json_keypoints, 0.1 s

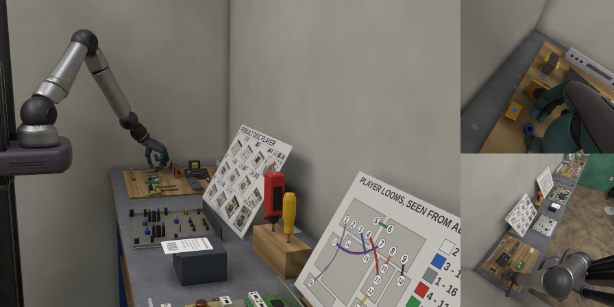R 488 333 860, 0 17 -99, 100 0 0, 24, tips 15 28 124, 23 66 125, 6 66 125, -10 40 66, -22 39 60. Base. Camera 225 -1802 1368, 26 94 -21, 96 -26 1
{"arm": {"points": [488.6, 312.7, 978.3, 466.4, 333.2, 860.2, 510.0, 333.3, 860.0], "thumb": [15.1, 27.8, 124.2], "index": [23.5, 66.4, 125.2], "middle": [6.3, 66.4, 125.4], "ring": [-10.1, 40.2, 66.1], "little": [-21.6, 39.0, 59.8]}, "base": [0.0, 0.0, 0.000]}

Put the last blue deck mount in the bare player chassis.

{"arm": {"points": [487.7, 312.1, 962.4, 465.5, 332.8, 844.3, 509.4, 332.9, 844.2], "thumb": [15.1, 27.5, 124.3], "index": [23.5, 66.6, 125.2], "middle": [6.6, 66.9, 125.3], "ring": [-10.2, 40.2, 66.7], "little": [-21.4, 39.1, 59.9]}, "base": [-0.1, 0.0, 0.000]}
